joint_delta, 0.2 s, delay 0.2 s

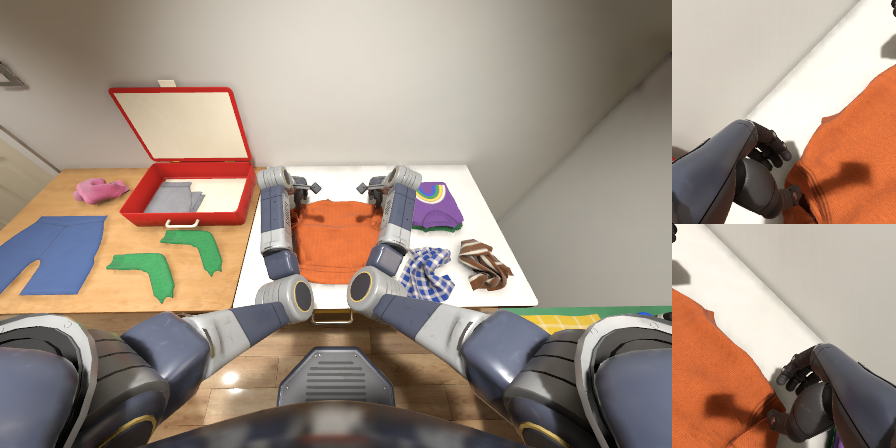R joints -33 47 57 65 -19 -61 -31, 643 -138 817, 1 0 -100, 98 18 1, 32, tips 15 23 125, 21 70 125, 4 70 125, -12 70 122, -27 72 109. L joints -30 43 44 65 -15 -63 -22, 642 125 817, 0 0 -100, -98 18 0, 31, tips 15 -24 124, 21 -70 125, 4 -70 125, -12 -71 122, -28 -72 109. Torso joints 579. Base. Head 0 54. Camera 107 0 1430, 58 0 -82, 0 -100 0

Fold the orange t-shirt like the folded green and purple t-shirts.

R486493500454458558580501t500500499i500500501m500500500r500500500 L484497499453458559580500t500500500i499499499m499500500r500500500l500500500 B500500500 E501500
